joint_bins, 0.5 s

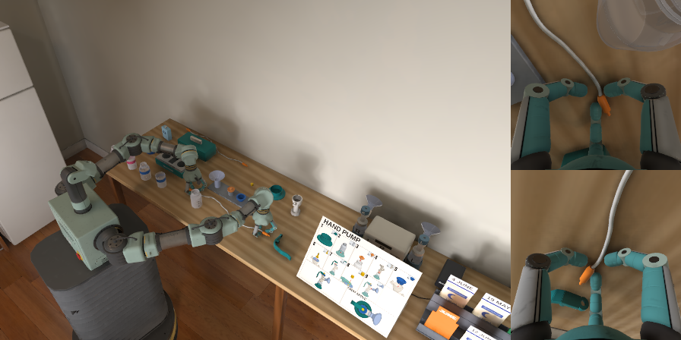R joints 93 35 -89 38 -128 114 136, 641 -418 1, 0 0 -100, 99 16 0, 28, tips 0 -22 133, 19 11 133, -19 11 133. L joints 100 12 -103 70 -100 95 -135, 569 17 4, -5 -12 -99, -95 -29 8, 28, tips 0 22 133, 19 -11 133, -19 -11 133. Torso joints 247. Base. Camera -227 -1252 1468, 52 53 -67, 72 -69 1

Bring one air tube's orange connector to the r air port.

128 128 128 128 128 128 128 21 128 132 128 123 125 128 134 125 128 128 128 128 128 128 128 128 21 128 124 128 123 130 128 133 131 128 128 128 128 128
